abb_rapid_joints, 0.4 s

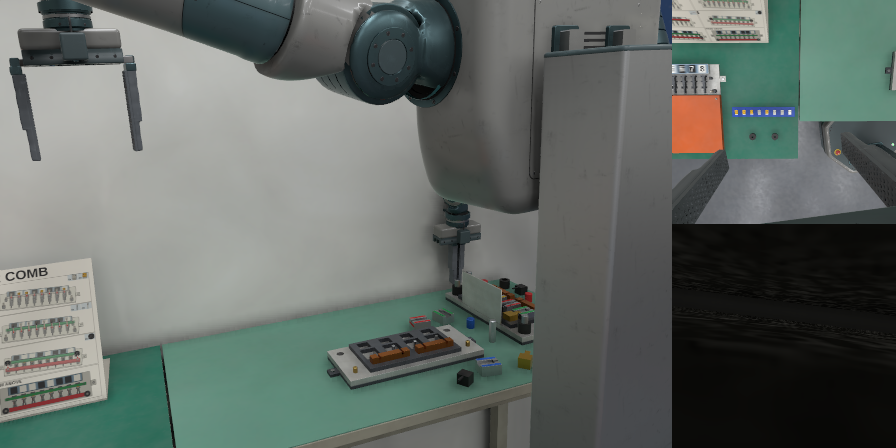R joints 70 38 -112 59 -88 49 -147, 677 -409 42, 5 -1 -100, -16 -99 0, 6. L joints 10 108 1 117 110 -91 26, 401 528 534, 0 0 -100, 0 -100 0, 128. Torso joints 928. Base. Camera -500 593 608, 86 -45 -25, -48 -88 -5
T_ROB_R: MoveAbsJ [69.6,38.0,-112.1,58.5,-88.5,49.3,-146.6], vmax, fine, tool0;
T_ROB_R: g_MoveTo 5.8;
T_ROB_L: MoveAbsJ [9.6,107.6,0.6,117.2,110.3,-91.1,26.0], vmax, fine, tool0;
T_ROB_L: g_MoveTo 128.0;
Set_torso [927.8];
Set_base [0.0,0.0,0.0];

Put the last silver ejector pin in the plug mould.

T_ROB_R: MoveAbsJ [78.6,41.0,-117.0,80.5,-96.9,53.6,-110.1], vmax, fine, tool0;
T_ROB_R: g_MoveTo 0.0;
T_ROB_L: MoveAbsJ [9.6,107.6,0.6,117.2,110.2,-91.1,26.0], vmax, fine, tool0;
Set_base [0.0,0.1,0.0];
